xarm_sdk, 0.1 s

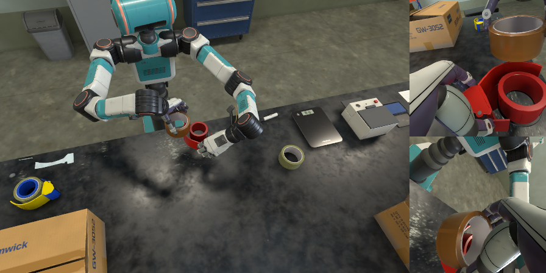R 522 41 198, 24 35 -90, -94 33 -12, 92, tips 15 -5 123, 22 103 118, 4 101 123, -12 97 119, -28 96 101. L 600 140 117, -45 -15 -88, -33 94 1, 50, tips 15 -14 123, 21 -79 123, 4 -79 123, -13 -74 119, -28 -75 108. Camera 1099 -20 946, -54 16 -83, 26 97 2
right.set_servo_cartesian([522.4, 40.7, 198.4, -172.5, 24.3, -106.4])
right.set_gripper_position(838)
right.move_thumb(14.9, -4.9, 122.7)
right.move_index(21.7, 102.9, 118.5)
right.move_middle(4.2, 100.8, 122.5)
right.move_ring(-12.2, 97.2, 119.3)
right.move_little(-28.3, 95.9, 101.5)
left.set_servo_cartesian([599.6, 139.7, 116.7, 179.7, -28.0, -160.6])
left.set_gripper_position(460)
left.move_thumb(15.3, -14.0, 122.6)
left.move_index(21.0, -79.3, 123.0)
left.move_middle(4.3, -79.5, 123.1)
left.move_ring(-12.8, -73.7, 119.5)
left.move_little(-27.8, -75.5, 107.5)

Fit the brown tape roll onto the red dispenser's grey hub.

right.set_servo_cartesian([525.8, 87.7, 196.8, -172.3, 23.8, -105.8])
right.set_gripper_position(706)
right.move_thumb(15.5, 37.0, 119.8)
right.move_index(20.4, 85.3, 121.9)
right.move_middle(5.4, 80.8, 122.5)
right.move_ring(-12.1, 96.8, 119.3)
right.move_little(-28.2, 95.7, 101.5)
left.set_servo_cartesian([599.8, 140.0, 117.6, 179.7, -28.1, -160.6])
left.set_gripper_position(327)
left.move_thumb(18.4, -52.3, 109.1)
left.move_index(20.6, -56.2, 119.1)
left.move_middle(4.6, -63.8, 119.1)
left.move_ring(-12.4, -68.1, 118.5)
